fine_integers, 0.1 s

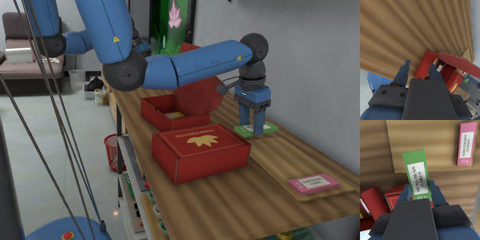R 530 -330 118, 19 -3 -98, -12 -99 0, 49. L 488 216 139, 32 -40 -86, 30 -82 49, 52. Base. Camera -58 -802 431, 53 75 -39, 83 -55 7
53027,-32954,11805,31067,-1821,3069,4935,48832,21641,13920,25899,5186,3335,5183,0,0,0

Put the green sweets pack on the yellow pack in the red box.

49945,-28669,11778,31150,-1143,2939,4651,48816,21643,13925,25897,5186,3340,5183,-2,12,-2
